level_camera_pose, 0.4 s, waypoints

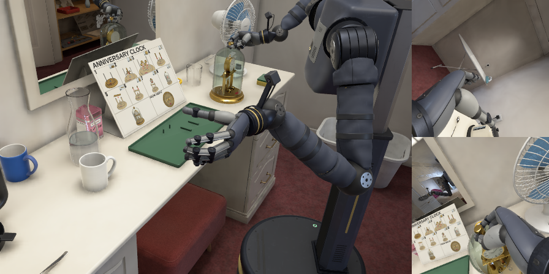R 136 517 1683, -76 43 -49, -57 -6 82, 0, tips 17 39 123, 16 56 124, 6 45 63, -10 43 56, -22 41 51. L -12 372 672, -99 -12 -11, -10 -10 99, 96, tips 15 12 123, 21 -106 124, 4 -106 125, -13 -107 122, -28 -104 102. Camera 762, 3 51 86, 100 -5 0
R534629671424543451443494582000t500500500i500500500m500500500r500500500l500500500 L497593418401488489490490599096t500500500i500500500m500500500r500500500l500500500

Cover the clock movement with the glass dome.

R534631671t498523489i505476488
